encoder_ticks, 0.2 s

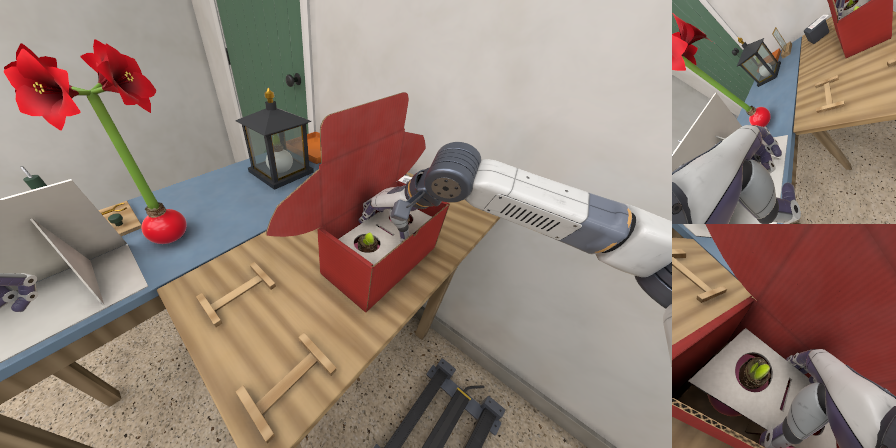R joints 82 49 -76 109 70 -66 21, 566 -144 903, 5 -7 -100, 78 63 0, 96, tips 15 -5 124, 21 114 120, 4 110 124, -13 111 120, -28 96 107. L joints -15 58 58 127 88 -101 -4, 344 441 959, 1 0 -100, -94 34 -1, 25, tips 16 -19 107, 17 -75 107, 6 -43 74, -10 -40 66, -21 -39 59. Torso joints 575. Base. Head -4 40. Camera 135 -5 1297, 77 -5 -64, -6 -100 0
2982,2608,1183,3290,2850,1297,2284,96,15,-5,124,21,114,120,4,110,124,-13,111,120,-28,96,107,1873,2714,2706,3495,3046,898,2003,25,16,-19,107,17,-75,107,6,-43,74,-10,-40,66,-21,-39,59,575,0,0,2048,2007,2503

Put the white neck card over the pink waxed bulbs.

2982,2607,1183,3288,2851,1296,2283,96,15,-2,124,20,117,118,3,109,124,-13,111,120,-27,96,107,1873,2714,2706,3495,3046,899,2003,25,16,-19,106,17,-75,107,6,-43,74,-10,-40,65,-21,-39,59,575,0,0,2048,2008,2501
